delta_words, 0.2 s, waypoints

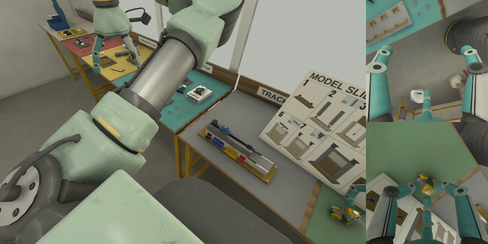R 471 466 93, 0 100 0, -86 0 52, 33, tips 0 -24 147, 21 13 147, -21 12 147. L -184 223 455, 0 100 0, 80 0 -61, 142, tips 0 82 147, 71 -41 147, -71 -41 147. Base. Camera 1325, 0 73 68, 100 0 0

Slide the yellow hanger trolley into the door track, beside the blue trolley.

R down 2 cw 1 close 9t500505500i496497500m505497500 L left 1 tipaway 0 B500500500
